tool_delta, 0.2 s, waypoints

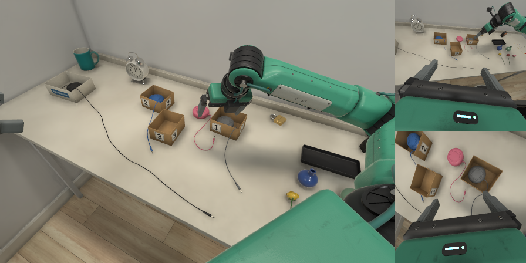R 68 421 495, -19 91 36, 97 12 20, 110. L -337 235 278, 59 53 61, 74 -4 -68, 110. Camera 1352, 0 72 70, 100 0 0

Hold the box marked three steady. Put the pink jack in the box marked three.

R499504509493500504500 L500500500
